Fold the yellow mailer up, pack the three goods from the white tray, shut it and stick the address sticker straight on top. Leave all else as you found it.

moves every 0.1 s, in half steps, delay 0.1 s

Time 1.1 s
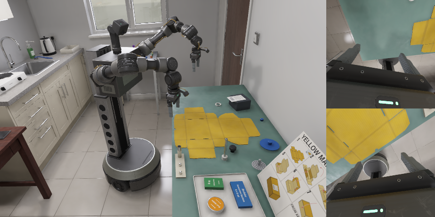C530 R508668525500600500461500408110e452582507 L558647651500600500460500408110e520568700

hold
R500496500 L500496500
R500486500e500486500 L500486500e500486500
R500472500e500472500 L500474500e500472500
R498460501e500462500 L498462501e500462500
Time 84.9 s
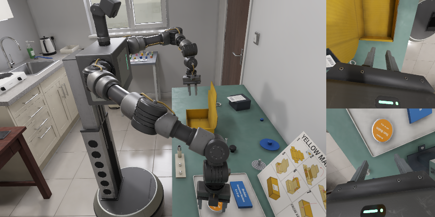C530 R535685372501600509598500481074e483592395 L542660564506599489403509523030e519575626

R498498504 L496496501
L497498500
hold
R500500500
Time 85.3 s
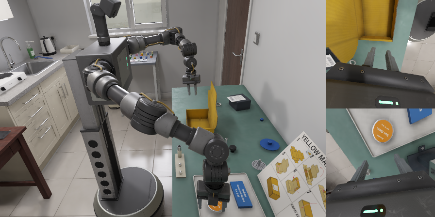C530 R535685373501600508598500481074e483591394 L541660564506599489403509523030e519575626

hold
B502500506
B508500521
B514500539
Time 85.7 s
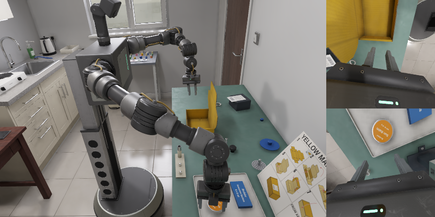C530 R536685373501600509598500481074e484591395 L541660564507599490403509523030e518575627

R507500507 L506504508 B517501550
L506504508 B518501552
B516501545
R496498498 B510500527
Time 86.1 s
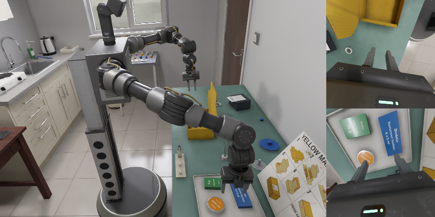C530 R568685396500600509600501497074e515591410 L543660586508599490401508507030e509575645

hold
R492500489 L496496491
hold
L500500500
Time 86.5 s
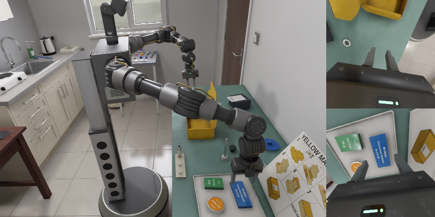C530 R572685400500600509600500500074e518591411 L542660589508599491400509504030e508575646

hold
hold
hold
hold
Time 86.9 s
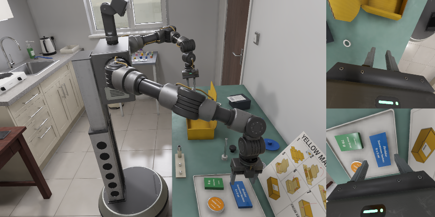C530 R573685401500600508600500500074e518591411 L542660589508599491400509504030e508575646

hold
hold
R501524504
R501550504
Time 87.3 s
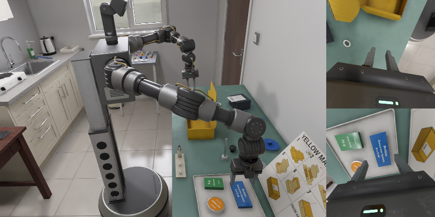C530 R573685400500600509600500500074e518593412 L542660589508599491400509504030e509575646

R501564504
R503566500
R501564502
R498554501
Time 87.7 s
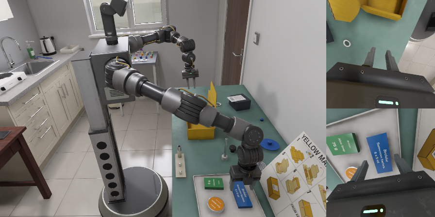C530 R573699401499600509600501500074e521604419 L542660589508599491400509504030e508575646

R498530501
hold
R502500499
hold
